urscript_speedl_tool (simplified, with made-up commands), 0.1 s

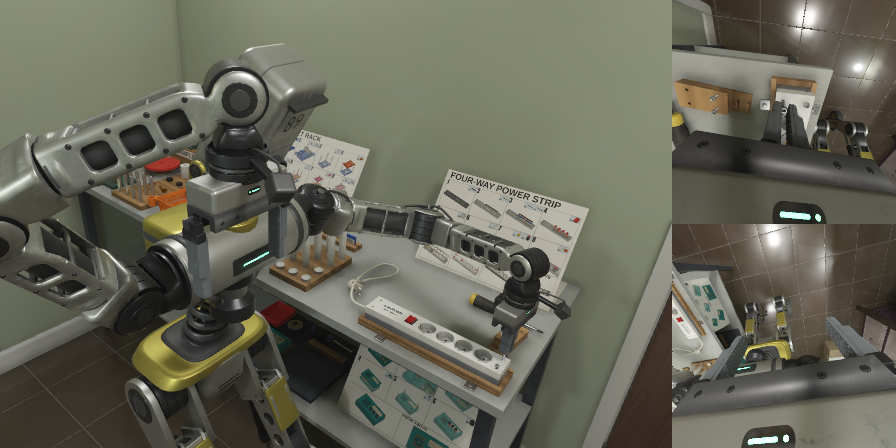R -97 322 515, 0 100 0, -61 0 -79, 110. L 411 702 841, 0 100 0, -71 0 -70, 8. Base. Camera 793, 2 45 89, 100 -5 0

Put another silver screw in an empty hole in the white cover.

right: speedl(in_tool([0.000, 0.000, 0.000, 0.00, 0.00, 0.00]), a=5)
right: rq_move(0)
left: speedl(in_tool([-0.002, -0.011, -0.010, 0.00, 0.00, 0.00]), a=5)
left: rq_move(255)
set_base([0.000, 0.000, 0.00])
